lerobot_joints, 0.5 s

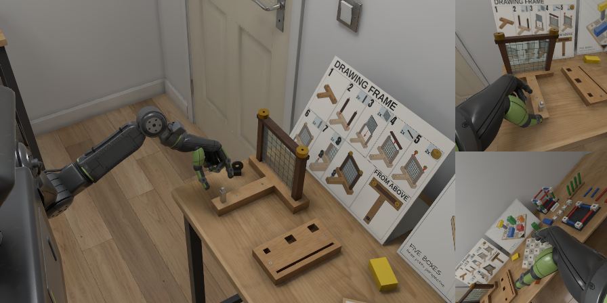R joints 9 72 9 130 -114 56 -69, 469 -267 349, 46 81 -37, 78 -57 -26, 96, tips 15 -12 123, 21 106 124, 4 106 125, -13 107 122, -28 104 102. L joints 4 34 19 100 58 -71 18, 479 372 90, 15 -56 -82, -96 -27 2, 37, tips 15 -12 126, 16 -84 128, 5 -45 91, -10 -40 66, -21 -39 60. Torso joints 443. Base. Camera 199 -535 1052, 24 70 -68, 94 -33 -1
{"right_j1.pos": 9.1, "right_j2.pos": 72.2, "right_j3.pos": 9.0, "right_j4.pos": 130.4, "right_j5.pos": -113.9, "right_j6.pos": 55.6, "right_j7.pos": -68.6, "right_grip.pos": 100, "right_thumb_x.pos": 14.9, "right_thumb_y.pos": -12.0, "right_thumb_z.pos": 123.1, "right_index_x.pos": 21.1, "right_index_y.pos": 105.6, "right_index_z.pos": 124.2, "right_middle_x.pos": 3.9, "right_middle_y.pos": 106.3, "right_middle_z.pos": 125.3, "right_ring_x.pos": -12.5, "right_ring_y.pos": 106.7, "right_ring_z.pos": 121.6, "right_little_x.pos": -28.1, "right_little_y.pos": 104.4, "right_little_z.pos": 102.2, "left_j1.pos": 4.0, "left_j2.pos": 33.7, "left_j3.pos": 19.5, "left_j4.pos": 100.2, "left_j5.pos": 58.2, "left_j6.pos": -71.4, "left_j7.pos": 18.4, "left_grip.pos": 39, "left_thumb_x.pos": 15.0, "left_thumb_y.pos": -12.5, "left_thumb_z.pos": 125.9, "left_index_x.pos": 16.0, "left_index_y.pos": -84.1, "left_index_z.pos": 127.7, "left_middle_x.pos": 5.5, "left_middle_y.pos": -44.9, "left_middle_z.pos": 91.1, "left_ring_x.pos": -9.6, "left_ring_y.pos": -40.3, "left_ring_z.pos": 65.6, "left_little_x.pos": -21.1, "left_little_y.pos": -38.9, "left_little_z.pos": 59.7, "t1.pos": 443.0, "forward.pos": 0.0, "left.pos": 0.0, "turn_left.pos": 0.0}

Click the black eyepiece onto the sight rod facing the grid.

{"right_j1.pos": 9.1, "right_j2.pos": 72.2, "right_j3.pos": 9.0, "right_j4.pos": 130.4, "right_j5.pos": -113.9, "right_j6.pos": 55.6, "right_j7.pos": -68.6, "right_grip.pos": 100, "right_thumb_x.pos": 14.9, "right_thumb_y.pos": -12.0, "right_thumb_z.pos": 123.1, "right_index_x.pos": 21.1, "right_index_y.pos": 105.6, "right_index_z.pos": 124.3, "right_middle_x.pos": 3.9, "right_middle_y.pos": 106.3, "right_middle_z.pos": 125.3, "right_ring_x.pos": -12.6, "right_ring_y.pos": 106.7, "right_ring_z.pos": 121.6, "right_little_x.pos": -28.2, "right_little_y.pos": 104.3, "right_little_z.pos": 102.2, "left_j1.pos": 4.0, "left_j2.pos": 33.7, "left_j3.pos": 19.5, "left_j4.pos": 100.2, "left_j5.pos": 58.2, "left_j6.pos": -71.4, "left_j7.pos": 18.4, "left_grip.pos": 100, "left_thumb_x.pos": 14.9, "left_thumb_y.pos": 12.5, "left_thumb_z.pos": 123.0, "left_index_x.pos": 24.2, "left_index_y.pos": -105.9, "left_index_z.pos": 124.0, "left_middle_x.pos": 5.8, "left_middle_y.pos": -106.5, "left_middle_z.pos": 125.7, "left_ring_x.pos": -9.6, "left_ring_y.pos": -40.3, "left_ring_z.pos": 64.9, "left_little_x.pos": -20.8, "left_little_y.pos": -38.8, "left_little_z.pos": 59.7, "t1.pos": 443.0, "forward.pos": 0.0, "left.pos": 0.0, "turn_left.pos": 0.0}
